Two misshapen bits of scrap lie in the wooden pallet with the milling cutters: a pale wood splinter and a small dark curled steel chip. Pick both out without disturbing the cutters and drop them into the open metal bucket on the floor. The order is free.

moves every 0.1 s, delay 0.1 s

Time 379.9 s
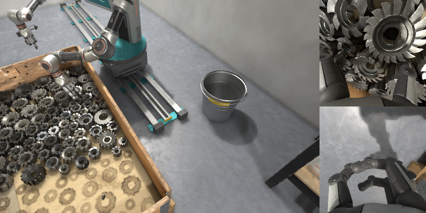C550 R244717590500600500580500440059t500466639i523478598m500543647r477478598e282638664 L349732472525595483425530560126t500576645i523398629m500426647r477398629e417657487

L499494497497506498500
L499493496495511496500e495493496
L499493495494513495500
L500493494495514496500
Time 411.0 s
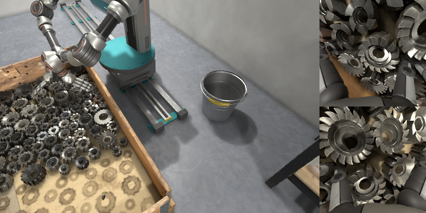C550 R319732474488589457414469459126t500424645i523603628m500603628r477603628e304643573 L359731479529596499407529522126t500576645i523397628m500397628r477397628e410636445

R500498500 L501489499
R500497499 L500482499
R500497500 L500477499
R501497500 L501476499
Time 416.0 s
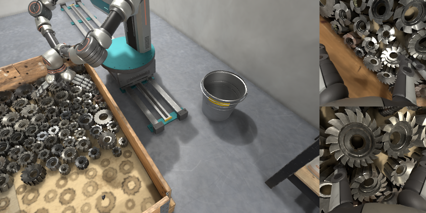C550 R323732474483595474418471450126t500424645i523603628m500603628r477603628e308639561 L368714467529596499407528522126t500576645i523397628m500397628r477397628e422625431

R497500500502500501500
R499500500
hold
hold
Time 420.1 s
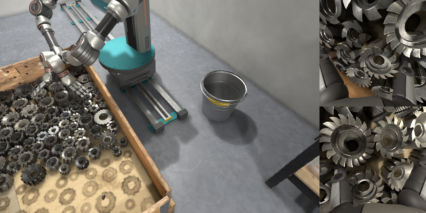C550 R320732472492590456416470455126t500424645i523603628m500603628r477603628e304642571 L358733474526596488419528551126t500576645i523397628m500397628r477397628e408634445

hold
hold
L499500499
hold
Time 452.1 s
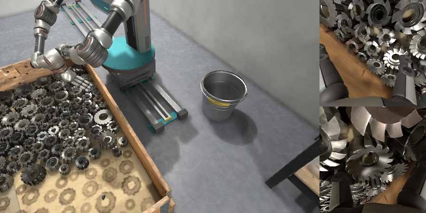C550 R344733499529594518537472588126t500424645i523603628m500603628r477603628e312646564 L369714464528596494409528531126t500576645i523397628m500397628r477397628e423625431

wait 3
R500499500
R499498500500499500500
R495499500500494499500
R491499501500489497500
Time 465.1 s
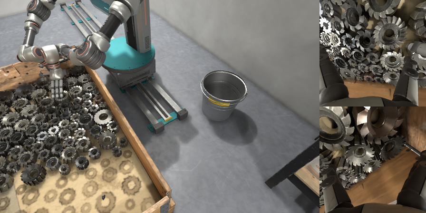C550 R336715503533589532499466594126t500403630i523603628m500601631r477603628e306638563 L347713461504596471487529595126t500586639i523397628m500397628r477397628e417634439

hold
Rt500498498
hold
Lt500501499
Lt500505496
Lt500511491m500501500
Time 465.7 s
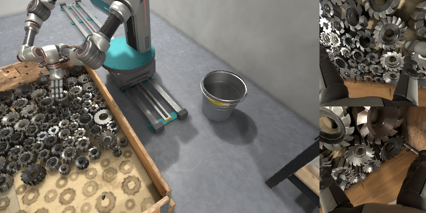C550 R336715503533589532499466594126t500398625i523600630m500598633r477600630e306638563 L347713461504596471487529595126t500587639i523397628m500397628r477397628e417634439

Lt500514488i500501500r500501500
Lt500513489
hold
hold
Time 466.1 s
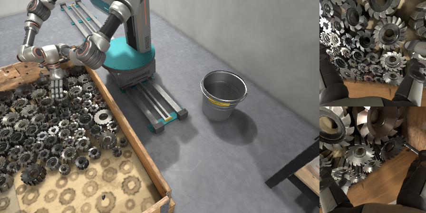C550 R336715503533589532499466594126t500398625i523600630m500598633r477600630e306638563 L347713461504596471487529595126t500600628i523398629m500398629r477399630e417634439

hold
hold
R500501501 L498502499500503501500t500500499
R501503501501501500500 L495503498499506501500e498496500
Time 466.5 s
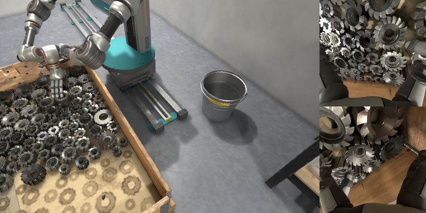C550 R336715503533589532499466594126t500398625i523600630m500598633r477600630e306638563 L346713461502596471489529595126t500602625i523398629m500398629r477400630e417634438

R502504502 L492506498499510501500e497496500
R502505502500501499500 L489507498499514502500e498499501
R503506502500501499500 L487508499498515503500e499500501
R503506502500501499500 L487508500498515504500e498500501
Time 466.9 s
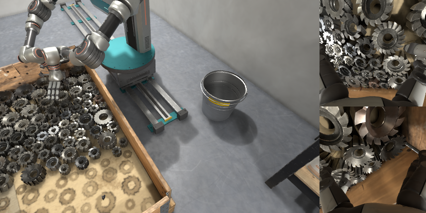C550 R337717504534588532500466594126t500398625i523600630m500598633r477600630e306639563 L342716460496595470503531595126t500602625i523398629m500398629r477400630e416633439

R503507502501501499500 L488508500499515503500
R502506502501501499500 L489507500499514502500
R502504502 L492505500499510502500
R501502501 L495503501499507502500
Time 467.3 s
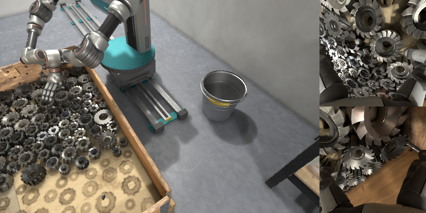C550 R339719505536588533501465594126t500398625i523600630m500598633r477600630e308641564 L337719460485594469523533591126t500602625i523398629m500398629r477400630e415633440

hold
hold
hold
L499501497499500501500
R500500500501500499500 L497502496498500501500
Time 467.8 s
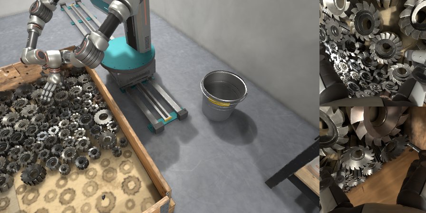C550 R339720505535588533501465594126t500398625i523600630m500598633r477600630e308641564 L336719460483594469526534590126t500602625i523398629m500398629r477400630e415633439

R500503500 L498504497
R500506500501500500500 L500506499
R500509500 L500508500
R500511501 L500510500
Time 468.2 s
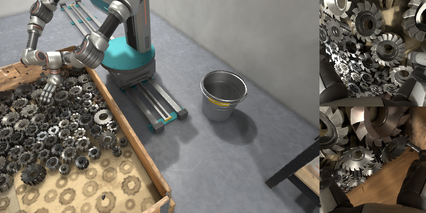C550 R339721505536587534501463593126t500398625i523600630m500598633r477600630e309642562 L335722459482593468525536590126t500602625i523398629m500398629r477400630e415635441

R500511501 L500511500
R500511500 L500511500
R500510500 L500510500e499503503
R500509500 L500509500e497502503
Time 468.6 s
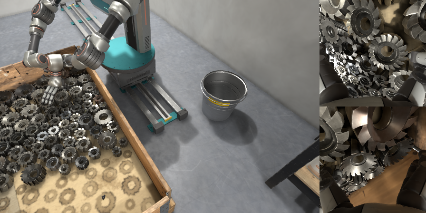C550 R339726505536587534501463593126t500398625i523600630m500598633r477600630e311643562 L335726459482593468525536590126t500602625i523398629m500398629r477400630e415637442

L500505500
hold
R499500500
L500500500
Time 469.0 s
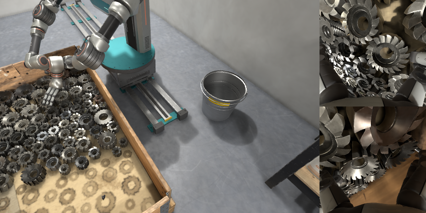C550 R339728505536587534501463593126t500398625i523600630m500598633r477600630e312644561 L335728459482593468525536590126t500602625i523398629m500398629r477400630e414637443

R500501500
R501502499 L499502500
R501504499 L499504500
R500505500 L500506500
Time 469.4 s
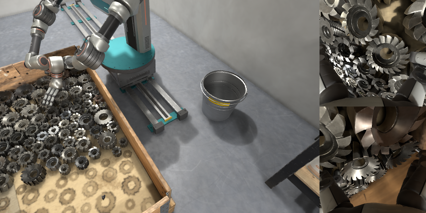C550 R339729505536587534501463593126t500398625i523600630m500598633r477600630e312645561 L335729459482593468525536590126t500602625i523398629m500398629r477400630e414638443

R500506500 L500507500
R500506500 L500506501
R500506500 L500505501
R500504500 L500504500
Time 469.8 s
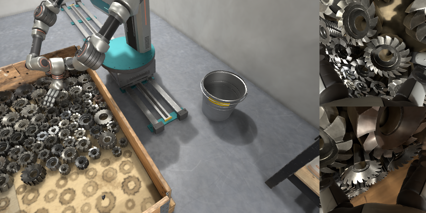C550 R339732505536587534501463593126t500398625i523600630m500598633r477600630e314646560 L335732459482593468525536590126t500602625i523398629m500398629r477400630e414640444

R500503500 L500503500
hold
hold
hold
R499500499 L500501500
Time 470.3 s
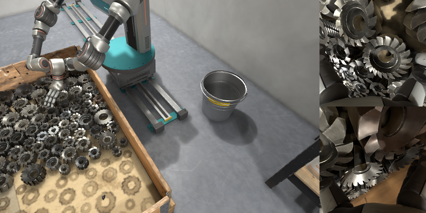C550 R339732505536587534501463593126t500398625i523600630m500598633r477600630e314646560 L335733459482593468525536590126t500602625i523398629m500398629r477400630e414640445

L501502501
R499501499 L501502501
R499502500 L501502501
hold
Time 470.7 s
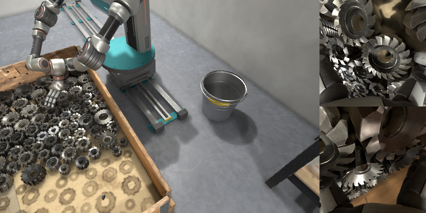C550 R338733505536587534501463593126t500398625i523600630m500598633r477600630e314646560 L335733460482593468525536590126t500602625i523398629m500398629r477400630e414640445

hold
hold
hold
L500501500
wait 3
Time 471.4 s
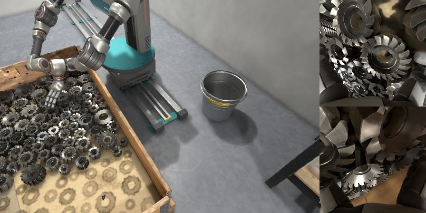C550 R338733505536587534501463593126t500398625i523600630m500598633r477600630e314646560 L335734460482593468525536590126t500602625i523398629m500398629r477400630e414641445

R500501500
hold
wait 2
L500501500
R500501500
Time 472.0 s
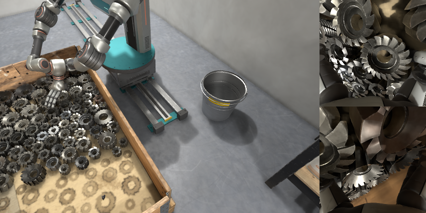C550 R338733505536587534501463593126t500398625i523600630m500598633r477600630e315646560 L335734460482593468525536590126t500602625i523398629m500398629r477400630e414641445

hold
hold
hold
hold
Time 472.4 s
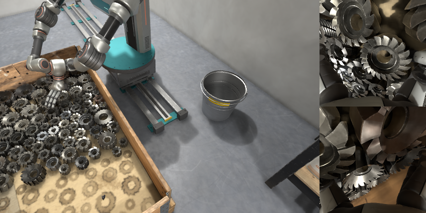C550 R338733505536587534501463593126t500398625i523600630m500598633r477600630e315646560 L335734460482593468525536590126t500602625i523398629m500398629r477400630e414641445

L500501499
hold
hold
R500501500
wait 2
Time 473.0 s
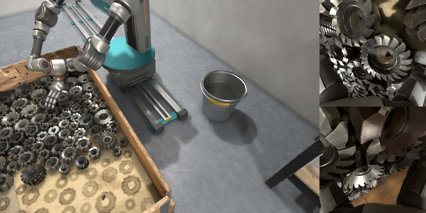C550 R338734505536587534501464593126t500397625i523600630m500598633r477600630e315646560 L335734460482593468525536590126t500602625i523398629m500398629r477400630e414641445

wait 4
R501500500
hold
hold
hold
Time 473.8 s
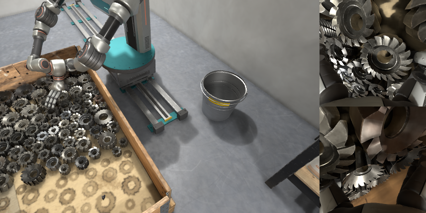C550 R338734505536587534501463593126t500397625i523600630m500598633r477600630e315646560 L335734460482593468525536590126t500602625i523398629m500398629r477400630e414641445

hold
L499500500
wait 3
R501500501
hold
hold
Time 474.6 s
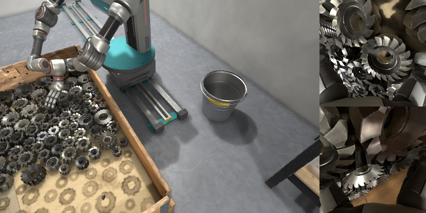C550 R339734505536587534501463593126t500397625i523600630m500598633r477600630e315646560 L335734460482593468525536590126t500602625i523398629m500398629r477400630e414641445

hold
L499500499
hold
Rt500501501
Lt500500501
hold
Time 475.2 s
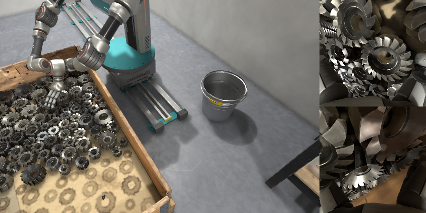C550 R339734505536587534501463593126t500397624i523600630m500598633r477600630e315646560 L335734459482593468526536590126t500603625i523398629m500398629r477400630e414641445

Lt500500501
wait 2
Lt500499501
R501500501
Lt500498501
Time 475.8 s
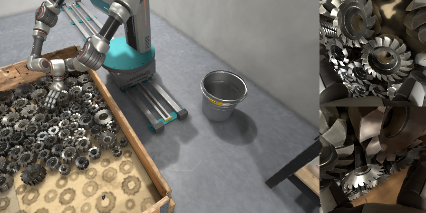C550 R339733505536587534501463593126t500397625i523600630m500598633r477600630e315646560 L335734459482593468525536590126t500603625i523398629m500398629r477400630e414641445

hold
hold
R500500500 Lt500499500
R500499500 L501500500
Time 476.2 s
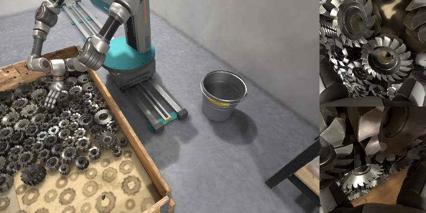C550 R339733505536587534501464593126t500397625i523600630m500598633r477600630e314646560 L335734459482593468525536590126t500602625i523398629m500398629r477400630e414641445

hold
R501498500 L501500501
R501499501
R501500501
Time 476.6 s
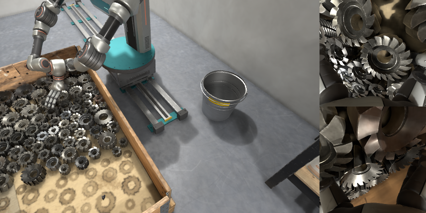C550 R339733506536587534501463593126t500398625i523600630m500598633r477600630e314646560 L335734460482593468525536590126t500602625i523398629m500398629r477400630e414641445

Lt500501500
R501500500
hold
hold
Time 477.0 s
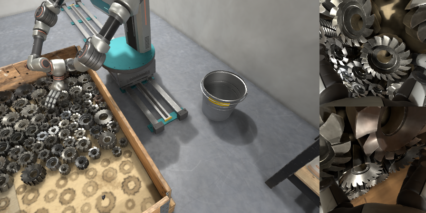C550 R339733506536587534501463593126t500398625i523600630m500598633r477600630e314646561 L335734460482593468525536590126t500603625i523398629m500398629r477400630e414641445

hold
R500501500
hold
hold
Rt500500499
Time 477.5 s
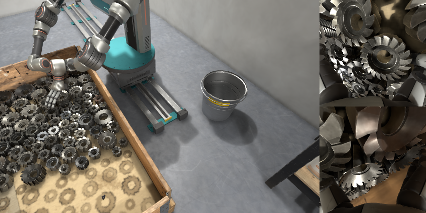C550 R339733506536587534501463593126t500398625i523600630m500598633r477600630e314646560 L335734460482593468525536590126t500603625i523398629m500398629r477400630e414641445

hold
hold
hold
R500501500t500498499
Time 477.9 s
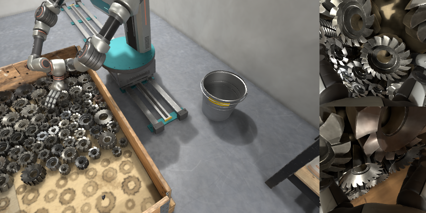C550 R339733506536587534501463593126t500399625i523600630m500598633r477600630e314646561 L335734460482593468525536590126t500603625i523398629m500398629r477400630e414641445

hold
Rt500498499 Lt500499500
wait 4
R500501500
Lt500501500
hold
hold
hold
Rt500501501
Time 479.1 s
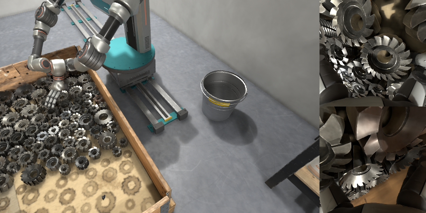C550 R339733506536587534501464593126t500397624i523600630m500598633r477600630e314647560 L335734460482593468525536590126t500603625i523398629m500398629r477400630e414641445

R500501500
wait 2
R500500501
R500498500t500501501
hold
R500498499 L499500500
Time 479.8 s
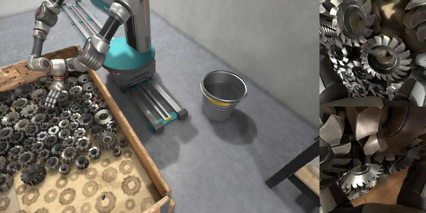C550 R339733506536587534501464593126t500397625i523600630m500598633r477600630e314646560 L335734460482593468525536590126t500603625i523398629m500398629r477400630e414641445

Lt500499500
R500499499 L498500499
L498500499
Rt500500499 L498500500
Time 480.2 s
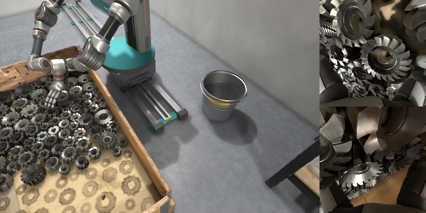C550 R339733505536587534501463593126t500398625i523600630m500598633r477600630e314646560 L335734460482593468525536590126t500602625i523398629m500398629r477400630e414641446

L498500500
L498500499t500501500
hold
hold
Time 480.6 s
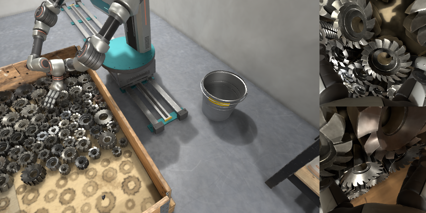C550 R339733505536587534501463593126t500398625i523600630m500598633r477600630e314646560 L334734459482593468526536590126t500603624i523398629m500398629r477400630e413641446

hold
Lt500499501
R500499500 L501500500
R499498500501500500500 L502499500t500498501
R499497499503499500500 L503498500
R500497498504498499500
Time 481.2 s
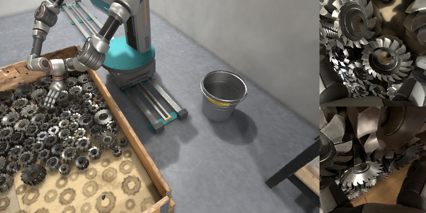C550 R339732505536586535501462593126t500399625i523600630m500598633r477600630e314646560 L335734459482593468525536590126t500602625i523398629m500398629r477400630e414641446

R500497498504498499500 L501499499
R500498499503499500500 Lt500501500
R500499499502500500500
R500501499t500498499
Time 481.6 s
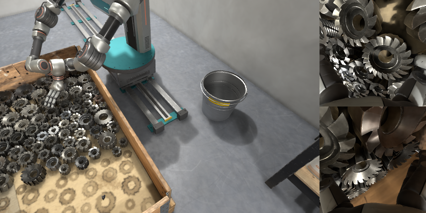C550 R339731505536584540498457590126t500399625i523600630m500598633r477600630e317645555 L335733459482593468525536590126t500603625i523398629m500398629r477400630e414641445

hold
hold
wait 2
R500501500
hold
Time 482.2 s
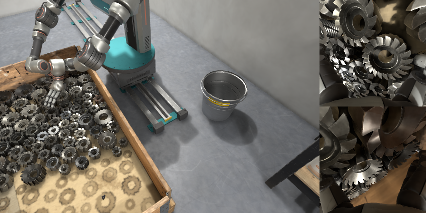C550 R339731504536584540498457590126t500398625i523600630m500598633r477600630e318645555 L335733459482593468525536590126t500603625i523398629m500398629r477400630e414641445

Rt500499499
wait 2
R500500501
R499499501
R499499501t500499499
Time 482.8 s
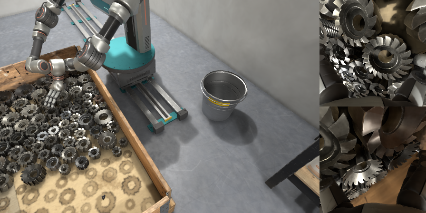C550 R339731505536584540498457590126t500397625i523600630m500598633r477600630e318645555 L335733459482593468525536590126t500603625i523398629m500398629r477400630e414641445

Rt500500499
R500500501t500501500
hold
hold
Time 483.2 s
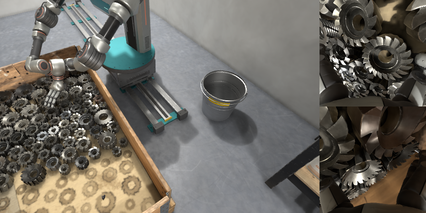C550 R339731505536584541498457590126t500399625i523600630m500598633r477600630e317645556 L335733459482593468525536590126t500603625i523398629m500398629r477400630e414641445

hold
R501501500
hold
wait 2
R500501501t500498499
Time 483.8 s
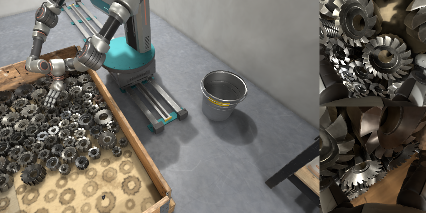C550 R339731505536584541498457590126t500399625i523600630m500598633r477600630e317645556 L335733459482593468525536590126t500603625i523398629m500398629r477400630e414641445

hold
Rt500498499
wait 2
R501501500
hold
R500501500
